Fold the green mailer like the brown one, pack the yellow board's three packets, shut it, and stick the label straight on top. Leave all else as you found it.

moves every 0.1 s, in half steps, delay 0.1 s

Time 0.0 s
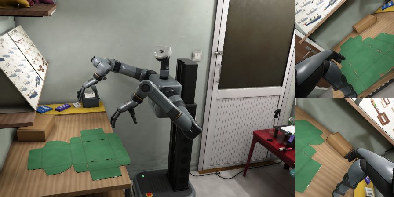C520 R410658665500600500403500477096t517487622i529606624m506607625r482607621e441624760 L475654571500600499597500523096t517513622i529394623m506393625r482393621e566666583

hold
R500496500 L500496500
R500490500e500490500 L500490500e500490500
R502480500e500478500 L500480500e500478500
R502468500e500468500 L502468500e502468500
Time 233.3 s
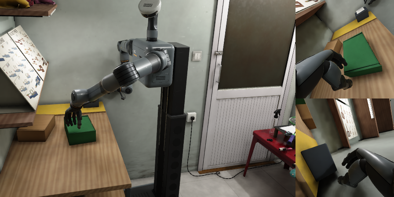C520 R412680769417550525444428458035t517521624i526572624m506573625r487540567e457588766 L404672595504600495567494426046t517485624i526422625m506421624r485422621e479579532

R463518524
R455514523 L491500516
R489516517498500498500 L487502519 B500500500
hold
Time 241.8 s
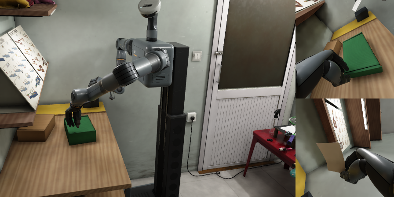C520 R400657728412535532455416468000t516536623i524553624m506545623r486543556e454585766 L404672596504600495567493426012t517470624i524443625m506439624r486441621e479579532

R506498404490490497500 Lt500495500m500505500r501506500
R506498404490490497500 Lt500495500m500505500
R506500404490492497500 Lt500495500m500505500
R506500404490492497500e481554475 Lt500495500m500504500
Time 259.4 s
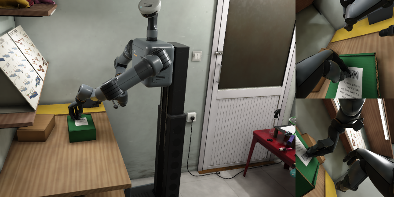C520 R409665675422558524437429468067t516505623i527588624m506588624r487540567e453617752 L394684646506600496585493447000t515459623i524451624m506450623r487449621e460607563

L542496508
R502498500 L541502512
L525514509
L508522502
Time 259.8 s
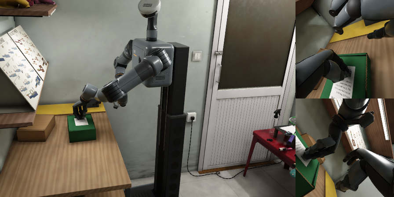C520 R409665675422558524437429468067t516505623i527588624m506588624r487540567e453617753 L402684648506600496585493447000t515458623i524450624m506450624r487449621e462609561

L502518500m500502499
L502516498
L502508498
L504498494
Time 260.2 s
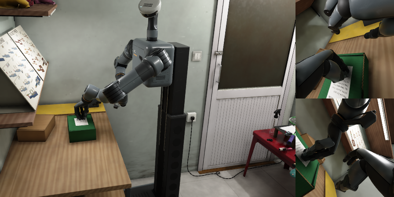C520 R409665675422558524437429468067t516505623i527588624m506588624r487540567e453617752 L402684648505600496585494447000t515459623i524451624m506450623r487449621e463610561

L507494478e505486478
L512492463
L514498459
L512508467
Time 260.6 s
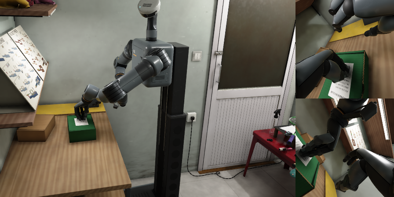C520 R409665675422558524437429468067t516505623i527588624m506588624r487540567e453617753 L404683644506600496585493447000t515458623i524450624m506449624r487449621e464608557

L505510480
hold
Lt503492497i500505498m500502499
Lt502499499i500501500m500500501
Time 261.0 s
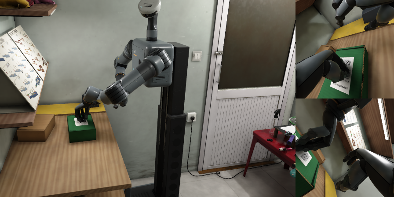C520 R409665675422558524437429468067t516505623i527588624m506588624r487540567e453617753 L405684639506600496585493447000t515458623i524450624m506450624r487449621e467608553

Li500500501
Lt501498499
R502500500
Lt501497499i500499499
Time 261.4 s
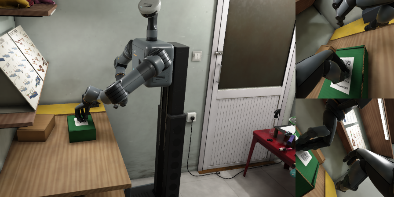C520 R409665675422558524437429468067t516505623i527588624m506588624r487540567e453617752 L405684639506600496585493447000t515460623i524450625m506450624r487449621e467608553

R502500500
hold
R500500500 Lm500499500
Li500498500
L500506500t501497499
L500514500i500497500
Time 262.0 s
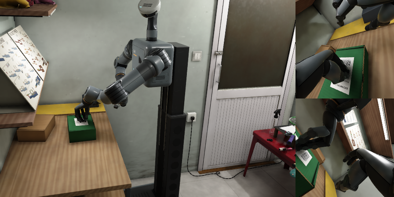C520 R410665675422558524437429468067t516505623i527588624m506588624r487540567e453617753 L405684639506600496585493447000t515461623i524452624m506450624r487449621e467608553

L502516500t502494498i500499499
L502518498t502489497i500501499m500501500
L502510498t503486496i500503498
L500496498i500503498
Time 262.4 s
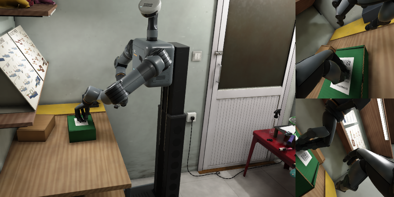C520 R410665675422558524437429468067t516505623i527588624m506588624r487540567e453617753 L405684639505600496585493447000t515462623i523453624m506451623r487449621e467608554

L505490484i500503498
L512490463t503487496i500503498m500502499
L519498455i500503498
L516508463t503488496m500502499e517492475
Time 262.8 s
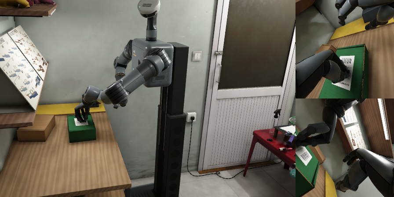C520 R409665675422558524437429468067t516505623i527588624m506588624r487540567e453617753 L407683636506600496585493447000t514460623i524453624m506450624r487449621e469607550

L509516479t503489497i500502499
L500518492t503490497
L498516498t503489497
L500518498t503490497m500501500
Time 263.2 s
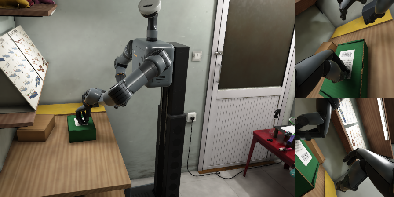C520 R410665675422558524437429468067t516505623i527588624m506588624r487540567e453617753 L409684631505600496585493447000t514460623i524453624m506450623r487449621e472606546

L498510498i500501499
L496496496t503491497
L480490491
L457490487t503492498i500501499
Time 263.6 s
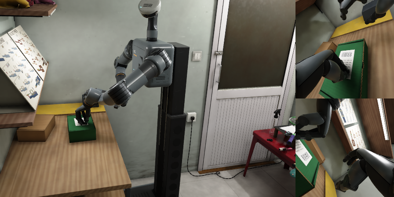C520 R410665675422558524437429468067t516505623i527588624m506588624r487540567e453617753 L409684630506600496585493447000t514460623i524452624m506450624r487449621e471606546

L453500487t503491497i500501499
L465512490i500501499
L478516493t503492497
L492518496t503490497i500501499
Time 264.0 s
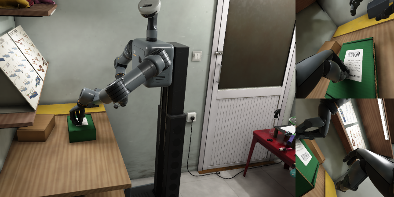C520 R410665675422558524437429468067t516505623i527588624m506588624r487540567e453617753 L400684628506600496585493447000t515460623i524452624m506451623r487449621e468604548

L500520498t503489497i500502499
Lt503488497
Lt503489497
Lt503491498i500501499
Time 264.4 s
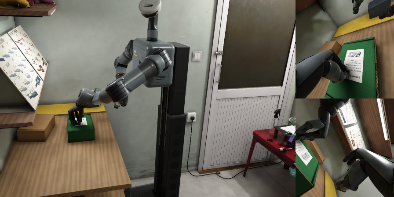C520 R410665675422558524437429468067t516505623i527588624m506588624r487540567e453617753 L399684628505600496585493447000t514460624i524453624m506451624r487449621e468604549

Lt503493498i500500499
Lm500500501
Li500499500
hold
Lm500499500
R494502500
hold
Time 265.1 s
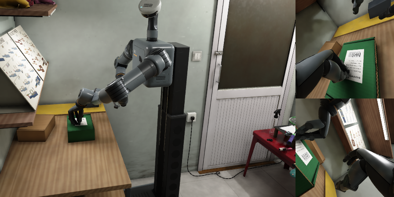C520 R410665675422558524437429468067t516505623i527588624m506588624r487540567e453617753 L399684628505600496585493447000t514461624i524452624m506451624r487449621e468604549

Lt503491498i500500499
Li500501499m500501500
hold
L502518496t503493498i500499499m500500501
L502502496t503495498i500498500
L504484494t503496499i500496501m500499500r500499500e501480488
